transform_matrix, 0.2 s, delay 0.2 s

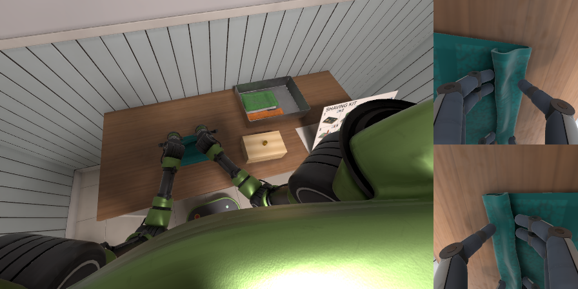R 539 -70 38, 34 -1 -94, -94 3 -34, 28, tips 0 -23 146, 12 22 146, -12 22 147. L 539 75 36, 31 -1 -95, 95 -2 31, 35, tips 0 27 146, 12 -26 147, -12 -26 147. Base. Camera 91 -19 860, 41 -13 -90, -31 -95 0
right matrix: -0.030 -0.940 0.340 0.539 -1.000 0.028 -0.009 -0.070 -0.002 -0.340 -0.940 0.038; gripper: 0.028; thumb: 0.000 -0.023 0.146; index: 0.012 0.022 0.146; middle: -0.012 0.022 0.147
left matrix: 0.024 0.950 0.312 0.539 1.000 -0.023 -0.006 0.075 0.001 0.312 -0.950 0.036; gripper: 0.035; thumb: 0.000 0.027 0.146; index: 0.012 -0.026 0.147; middle: -0.012 -0.026 0.147
base: 0.000 0.000 0.000

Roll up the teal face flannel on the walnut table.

right matrix: -0.026 -0.964 0.265 0.546 -1.000 0.025 -0.006 -0.071 -0.001 -0.265 -0.964 0.038; gripper: 0.040; thumb: 0.000 -0.029 0.146; index: 0.012 0.028 0.146; middle: -0.012 0.028 0.147
left matrix: 0.024 0.967 0.254 0.547 1.000 -0.025 -0.002 0.075 0.004 0.254 -0.967 0.038; gripper: 0.043; thumb: 0.000 0.030 0.146; index: 0.012 -0.029 0.147; middle: -0.012 -0.029 0.147
